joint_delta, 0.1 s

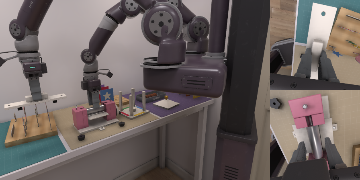R joints -38 51 27 66 0 37 -28, 437 106 104, 0 0 -100, 91 -41 0, 44. L joints 19 34 22 83 0 40 -134, 483 338 207, 1 0 -100, 91 -41 1, 19. Torso joints 803. Base. Camera -137 676 388, 50 -82 -27, -86 -51 -3

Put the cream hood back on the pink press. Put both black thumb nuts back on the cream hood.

R503432502546500520510500 L486489507514499490515481 B500500500
